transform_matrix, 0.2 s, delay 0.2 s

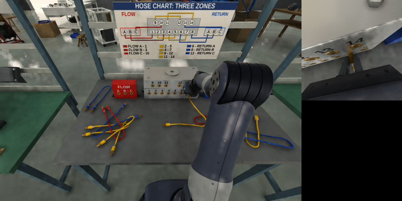R 635 -102 58, 50 0 -87, 0 -100 0, 15. Base. Head 0 44. Camera 21 153 585, 72 0 -69, 0 -100 0
matrix: 0.865 0.004 0.502 0.635 0.004 -1.000 0.000 -0.102 0.502 0.002 -0.865 0.058; gripper: 0.015
base: 0.000 0.000 0.000
head: -0.002 0.762

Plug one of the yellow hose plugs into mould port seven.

matrix: 0.856 0.004 0.517 0.638 0.004 -1.000 -0.001 -0.102 0.517 0.003 -0.856 0.058; gripper: 0.000
head: -0.004 0.763
